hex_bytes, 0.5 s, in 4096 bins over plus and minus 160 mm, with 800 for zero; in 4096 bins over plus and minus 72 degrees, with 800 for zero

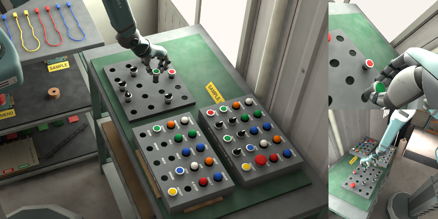R -6 1144 1296, 0 100 0, 84 -1 54, 22, tips 15 28 124, 21 65 125, 4 66 125. Camera 1276, 2 72 69, 100 -2 0

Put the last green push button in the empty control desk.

31652C7F3805806934EC9800800800800800800800800800
